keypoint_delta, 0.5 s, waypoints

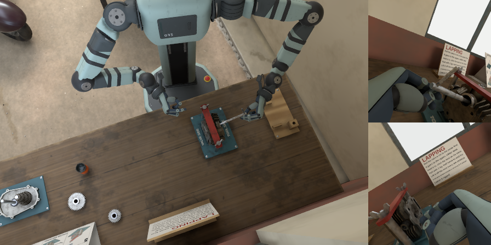R -28 1234 456, 97 17 -16, -16 1 -99, 0, tips 17 37 67, 15 40 104, 5 37 62, -8 34 55. L 209 1224 418, -91 30 -30, -29 9 95, 0, tips 13 -47 99, 19 -39 104, 4 -32 99, -9 -36 47. Base. Camera 1335, -2 95 31, 100 2 0

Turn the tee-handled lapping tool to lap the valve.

R503500501t500500500i500499500m500500500r500500500 L496500495504505495500492497t506473479i494518489m499510493r500500500 B500500501
